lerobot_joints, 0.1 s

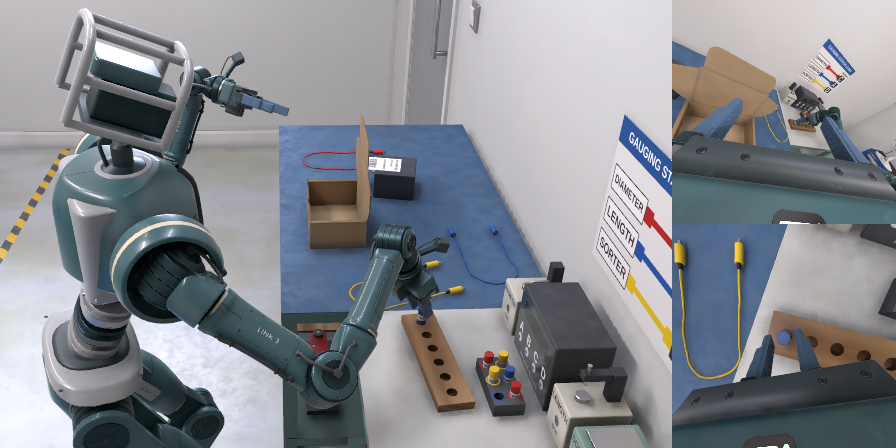R joints 49 35 -40 100 -133 94 27, 555 -202 60, 40 9 -91, 22 -98 0, 29. L joints 25 40 29 126 -89 83 15, 426 287 325, 71 -68 -19, -57 -71 42, 110. Torso joints 363. Base. Camera -139 -1263 1003, 36 78 -51, 91 -41 2
{"right_j1.pos": 49.4, "right_j2.pos": 34.8, "right_j3.pos": -39.6, "right_j4.pos": 99.6, "right_j5.pos": -133.1, "right_j6.pos": 94.5, "right_j7.pos": 26.9, "right_grip.pos": 27, "left_j1.pos": 24.7, "left_j2.pos": 40.3, "left_j3.pos": 29.5, "left_j4.pos": 126.2, "left_j5.pos": -89.3, "left_j6.pos": 82.9, "left_j7.pos": 15.0, "left_grip.pos": 100, "t1.pos": 363.0, "forward.pos": 0.0, "left.pos": 0.0, "turn_left.pos": 0.0}

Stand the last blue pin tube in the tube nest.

{"right_j1.pos": 49.1, "right_j2.pos": 34.4, "right_j3.pos": -40.2, "right_j4.pos": 98.3, "right_j5.pos": -133.6, "right_j6.pos": 93.5, "right_j7.pos": 26.4, "right_grip.pos": 27, "left_j1.pos": 24.7, "left_j2.pos": 40.3, "left_j3.pos": 29.5, "left_j4.pos": 126.2, "left_j5.pos": -89.3, "left_j6.pos": 83.0, "left_j7.pos": 15.0, "left_grip.pos": 100, "t1.pos": 363.1, "forward.pos": 0.0, "left.pos": 0.1, "turn_left.pos": 0.0}
